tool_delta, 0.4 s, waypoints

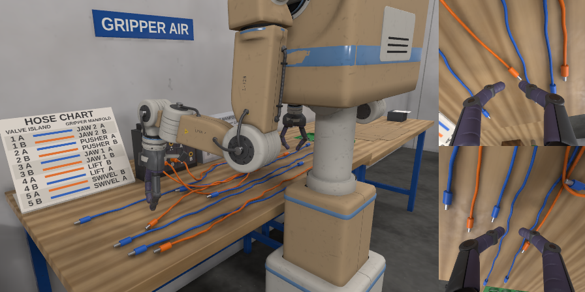R 294 343 1204, 1 99 12, -89 -5 45, 24, tips 0 -21 146, 0 20 146. L -189 344 725, -14 99 0, 41 6 -91, 23, tips 0 20 146, 0 -20 147. Base. Camera 416, -1 27 96, 100 3 0

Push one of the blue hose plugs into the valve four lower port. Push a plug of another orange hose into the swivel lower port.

R497418510509506538501t500500500i500500500 L458588513491507469501t500500500i500500500 B500500500
